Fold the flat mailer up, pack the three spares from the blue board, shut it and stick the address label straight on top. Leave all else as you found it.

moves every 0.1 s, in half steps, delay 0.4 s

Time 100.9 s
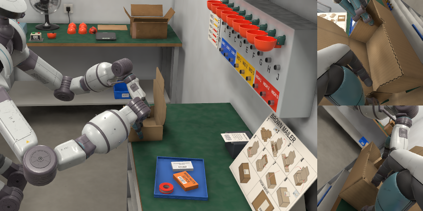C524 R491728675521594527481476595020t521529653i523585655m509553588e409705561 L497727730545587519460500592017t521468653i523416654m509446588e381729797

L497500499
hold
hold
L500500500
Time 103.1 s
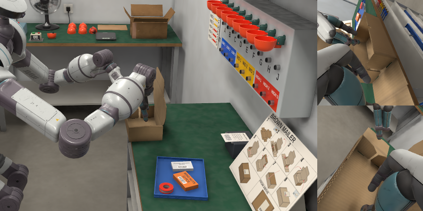C524 R497722694518597486490516598018t521532653i523585655m508554593e434693586 L472721755559579517465506594030t521477653i522407654m509446593e347727820

L449536539502504492500
L461528528501502494500
L480516516501500497500
hold
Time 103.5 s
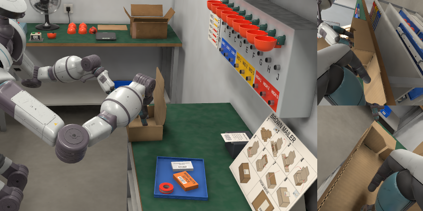C524 R496729694519597486490516598018t521532653i523585655m508554593e432696586 L460728765566574515469508595030t521477653i522407654m509446593e326725827

hold
hold
R501516497500502500500
R500530493500504500500e492506491
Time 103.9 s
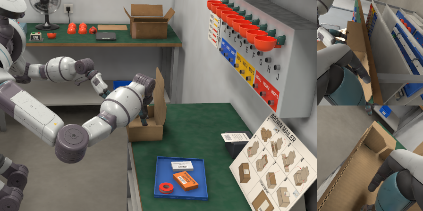C524 R496729694519597486490516598018t521532653i523585655m508554593e432696586 L453733770569571515471508595030t521477653i522407654m509446593e311720830

R500532493
R501522497
R500520500
R499524498
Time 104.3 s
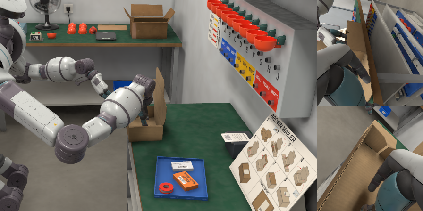C524 R496732693518597486491516598018t521532653i523585655m508554593e431697585 L453733770569571515471508595030t521477653i522407654m509446593e311720830

R501524497
hold
R499524496i499503501
Ri499504501
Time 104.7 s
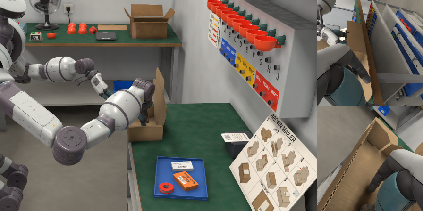C524 R496734693519597487491515599016t521532653i523582654m508554593e431698585 L453732770569571515471508595030t521477653i522407654m509446593e311720830

L504508499
Ri499505501 L512542499500502500500e498516487
L524576500499504498500e502526477
Ri499505501 L546576503496504498500
Ri499506501 L558548507492502498500
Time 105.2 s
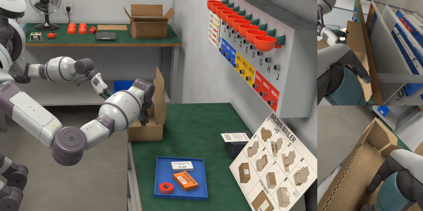C524 R496734693519597488492514599016t521532653i523582654m508554593e430698584 L453733770569571515471508595030t521477653i522407654m509446593e311720830

Ri499506502 L542498508484500498500
L518454505479500497500
Ri499507502 L510428501472502497500e506492508
L517424496468502500500e516500502
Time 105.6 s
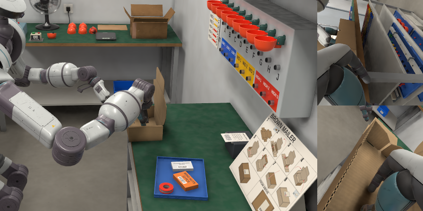C524 R496734693519597488492514599016t521532653i523583654m508554593e430699584 L458744770570571513473509596030t521477653i522407654m509446593e312724827

Ri499507501 L523424487466504506500i499498500
Ri499507501 L528424477466506511500
Ri499507501 L536428464471512517500
L542436452475516524500e603500491
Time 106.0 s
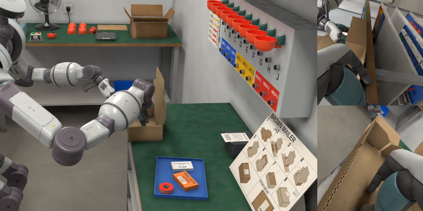C524 R496734693519597488492514599017t521532653i523583655m508554593e430698584 L463738770570571502474524594029t521477653i522408654m509446593e316724828

L550438438486520526500i498498500e631516462
L553444425497520528500e651528434
L553456421505516525500e644510442
L549472426509512520500e621486462
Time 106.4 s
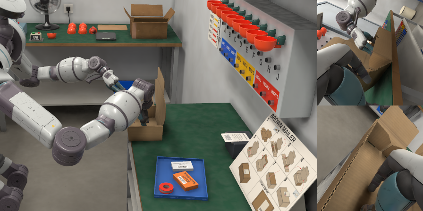C524 R497734693519597488492514599017t521532653i523585655m508554593e430699584 L467723765565574482477542588030t521477653i522407654m509446593e326724828

L542490430507510514500
L537506434505508511500
L531524438501508509500
Ri499505501 L526532446500508507500
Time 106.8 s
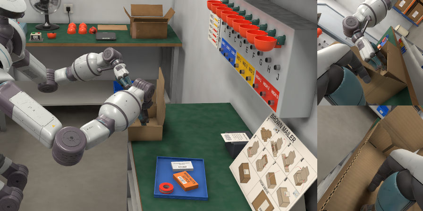C524 R497734693519597488492513599018t521532653i522585655m508554593e430698584 L478711748545584471481541589030t521477653i521406655m509446593e360726817

L516526467499506506500i498496501
hold
Ri499504501
hold
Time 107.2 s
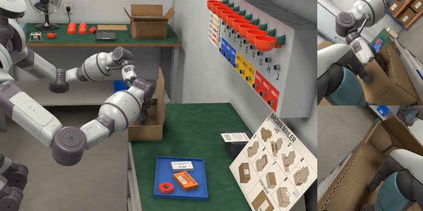C524 R497734693519597488492514599018t521532653i522585655m508554593e430698584 L485713735536588471484537591029t521477653i522409654m509446593e373725810

hold
L506522491499508503500i499501499
L510538486500514507500
Ri500503501 L509536492499512506500
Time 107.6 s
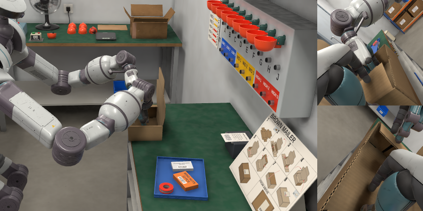C524 R497734693519597488492513599018t521532653i522585655m508554593e430698584 L486715732534589470485537592031t521477653i521405655m509446593e374725808

L506522501504504502500i499501500
L503516498517500503500
L504512492529500504500
L504514488537500504500i499502500
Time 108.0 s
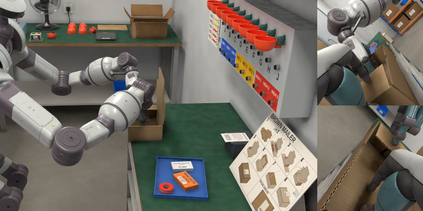C524 R497734693519597488492513599018t521532653i522585655m508554593e430698584 L486719731531589467488537592031t521477653i521406655m509446593e375726807

L502514489539500505500
L502514489539500505500
Ri500503501 L503512491537500504500i499501499
L504510495524500503500
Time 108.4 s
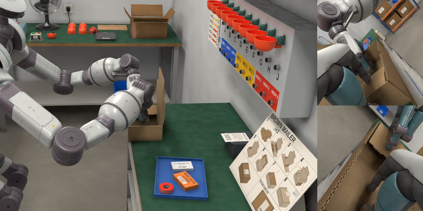C524 R497734693519597488492513599017t521532653i522585655m508554593e430698584 L487723730528594479489524596030t521477653i521406655m509446593e381721807

hold
hold
Ri500502501 L503504501i499501500
R498522497494500502500
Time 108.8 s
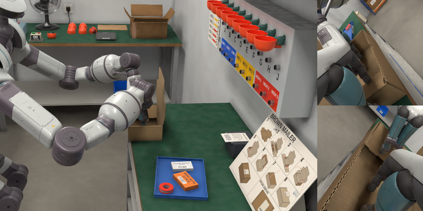C524 R497734693519597488492513599018t521532653i522585655m508554593e430698584 L487725729525597505489498599030t521477653i522407654m509446593e388715807

R496498498494502502500
R497472499494506502500
R499448503496508501500i500501500 Li499501501
R498430504498506501500i500498499 L500502500503500501500
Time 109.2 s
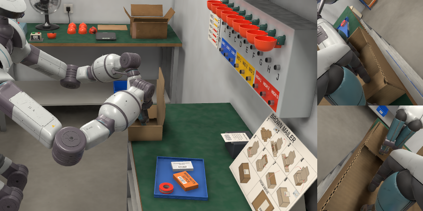C524 R497734693519597488492513599017t521532653i522584655m508554593e430698584 L487725729525597506489496599030t521477653i522407654m509446593e389715807

R496420498 L499506498516500502500
R494418484504500499500 L501508494531500503500i499501500
R487442456517496496500e475486442 L502508489538502503500
R477476426526490492500 L502508489539500505500i499500499
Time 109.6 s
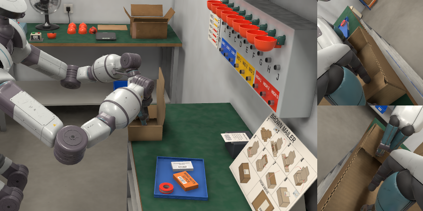C524 R496728693518597485496516599018t521532653i523587656m508554593e432696585 L487725729525597506489496599030t521477653i522407654m509446593e389715807

R471500411530488492500 L501508490539500505500i499499499
R472512420529490493500 L500506493539500505500
R484544451519494497500 L501506497537500504500
R495572482 L501506497534500504500
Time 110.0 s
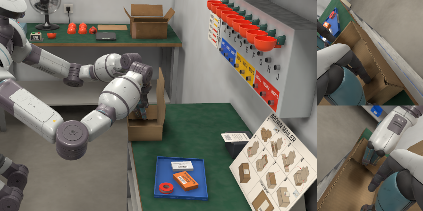C524 R494712688520598493495509600017t521532653i523585655m508554593e428692574 L487727729523594526490475596030t521477653i522408655m509446593e397709804

R501578497 L501508497534500504500
R500560500 L502508496532500505500e536466478
R499534498 L501504497521500503500t500495500i500503500m500500499e527470489
Lt500492500i501505500m500501496
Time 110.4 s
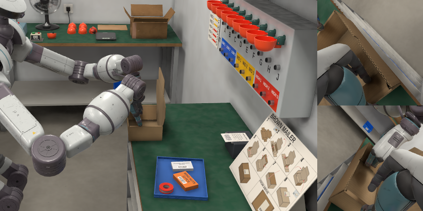C524 R490715675525596510489493599017t521532653i523585655m508554593e416696561 L487727729520585548490453588031t522478653i522407654m509446593e404705799

hold
Lt500494499m500500496
Lt499497499i500503499m500500496
Rt500502500i500496500 Lt500493499i501509499
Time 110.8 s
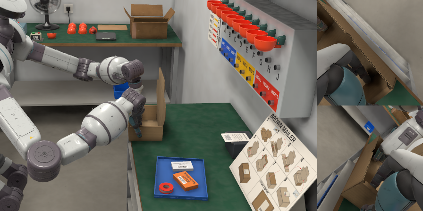C524 R490728675524596511489492599017t521532653i523585655m508554593e413701561 L487728729518574565492435576031t522478653i522407654m509446592e410699796

Rt500504500i500494500 Lt501483497i502518497m500499497
Lt502472494i504528494m500499497
Rt500504500i501494500 Lt502472493i504526493m500500496
Rt500503500i501494500 Lt501471493i504526493m500500496
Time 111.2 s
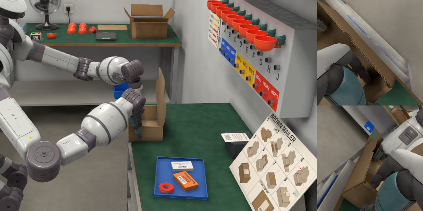C524 R490728675525596510489492599017t521532653i523584655m508554593e413701561 L487728729518574565492436576029t522476653i522407654m509446586e410699796

Rt500500501i501494500 Lt500473493i503521494
Rt500499500i501494500 Lm500499498
R501502502i500494500 Lt501476493m500499498
Ri500494500
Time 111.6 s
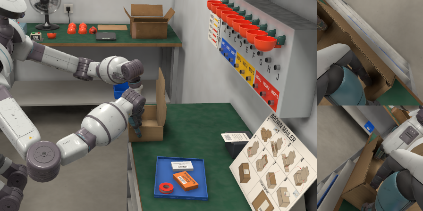C524 R490728675525596510489492599010t521536653i523577655m508554593e413701561 L487728729518575564492437577014t523468652i523420652m509446582e410699796

Ri501494500
Rt501509498i501494497m500500499 Lt502475493
Rt502519496i503486494m500500496
Rt503528491i504479489
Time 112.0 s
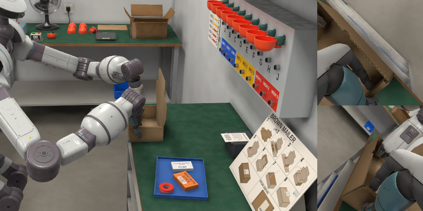C524 R490728675525596510489492599009t521533654i524570655m508554593e413701561 L487727730518575564491437577007t523464651i525428651m509445579e410699796

Rt503530490i504479489m500500496 Lt503476493
Rt503529490m500500496 L501508494
Rm500500496 L501506497t503475492
Ri504479490m500500496 L502506499
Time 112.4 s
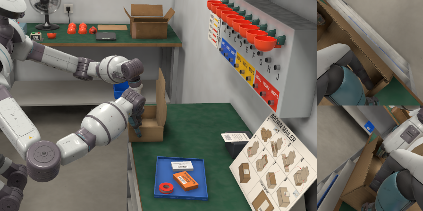C524 R490728675525596510489492599002t521536653i526562653m508554591e413701561 L487727730518575563492437577007t523464652i525428651m509445579e410699796

Rm500500496 L500504500e505486504
L501502502e507478507
Ri504479489m500500496 L501502502e507476510
L499502503t503478493i502513496e507480507
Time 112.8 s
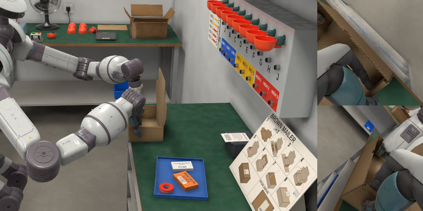C524 R490728675525596510489492599000t521538653i526561653m508555586e412701561 L487727730518575563492437577007t523463652i525428651m509445579e410699796

L501502504
Rm500501499 L501500504
L501500504
L501500504
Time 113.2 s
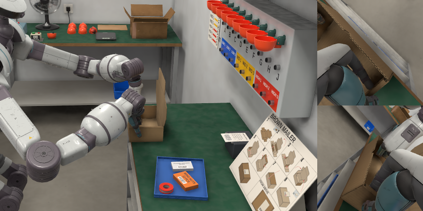C524 R490728675525596510490492599000t521538653i526561653m508555581e412701561 L487727730518576563492437577005t523461651i524426652m509445579e411695799

L501502504
L501502504
hold
hold
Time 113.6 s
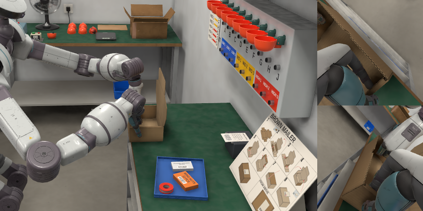C524 R490728675525596510490492599000t521538653i526562653m508555579e413701561 L487726731518576563492438578004t523460651i524425652m509445579e411694800

hold
L501502502493500497500
L501500502479500497500
L499500503471498496500t503477493i503519494
L499500503469498494500
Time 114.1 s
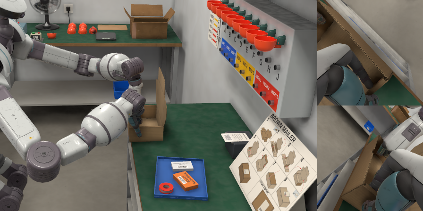C524 R490728675525596510489492599000t521539653i526562653m508556579e413701561 L487726731518576563492438578004t523460651i524425652m509445579e410694800

L499500503469500494500t503481494i503519494
L499502506469500497500t503480493i503520493
L499502506466500496500t503478493
L499504506466500496500t504478492i504520492
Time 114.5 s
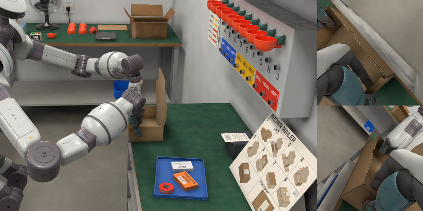C524 R490728675525596510489492599000t521539653i526562653m508556579e413701561 L487726731520586547490454588000t524455650i524427653m509445579e404698805

L500504507466500496500t504478492i504520492
L501506504466500496500t504478492i504521491
L499508506466500496500
L499510506468500495500
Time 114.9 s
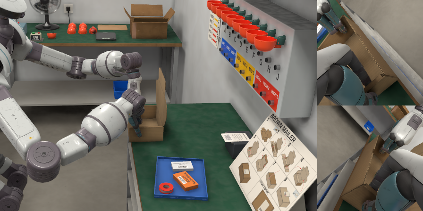C524 R490728675525596510489492599000t521539653i526562653m508556579e413701561 L487726731522593528489474596000t523454651i524429653m509445579e397702810

L499520503479500497500
L499530498
L501540497t501480493i503523491
Rt505528490 L501548497
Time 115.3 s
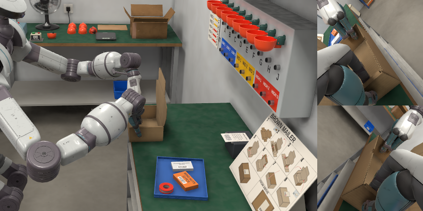C524 R490728675525596510489492599000t521539653i526562653m508556579e413701561 L487726732525597505489497599000t523452650i525428653m509445579e388708814

L501554497
L503550498
L502550499
hold
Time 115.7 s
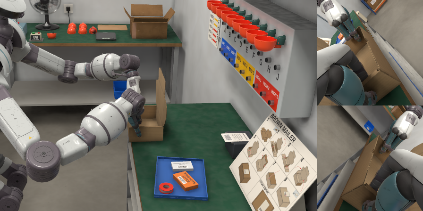C524 R489728675525596510489492599000t521539653i526562653m508556579e413701561 L486729732527596499489504599000t521453651i525429653m509445579e383711815

hold
L503546501
hold
L503546501499502503500
